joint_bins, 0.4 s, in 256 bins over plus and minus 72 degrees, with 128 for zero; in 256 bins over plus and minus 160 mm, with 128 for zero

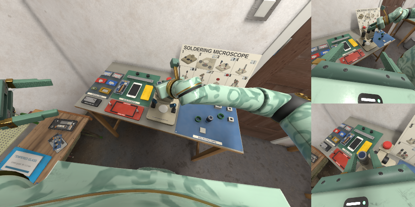R joints 76 27 -84 122 46 -82 -93, 496 26 983, 67 46 -58, 57 -82 1, 38. L joints -27 39 67 141 -89 91 -68, 301 331 1097, 60 -70 -38, -78 -62 -10, 110. Torso joints 307. Base. Camera 149 8 1331, 56 6 -82, 11 -99 0

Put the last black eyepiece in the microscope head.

131 131 130 136 134 122 131 89 128 128 128 128 128 128 128 255 128 128 128 128
